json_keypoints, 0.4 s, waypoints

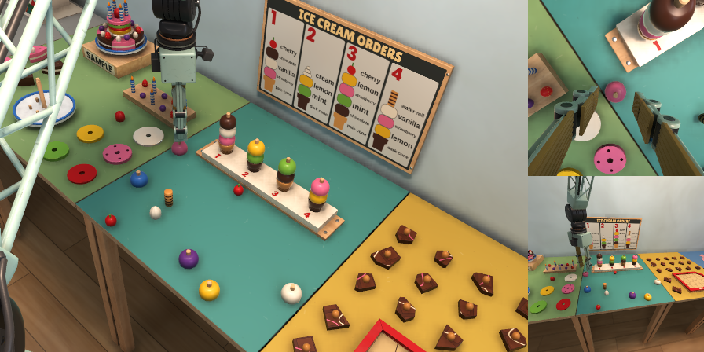R 760 504 87, 0 -1 -100, -64 -77 1, 59. Camera 62 -288 883, 60 43 -67, 64 -76 9
{"arm": {"points": [760.8, 505.8, 207.4, 785.5, 534.6, 87.0, 735.2, 474.2, 87.9]}}

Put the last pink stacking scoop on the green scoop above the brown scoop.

{"arm": {"points": [757.9, 505.1, 148.3, 783.1, 535.5, 28.4, 732.8, 475.2, 28.3]}}
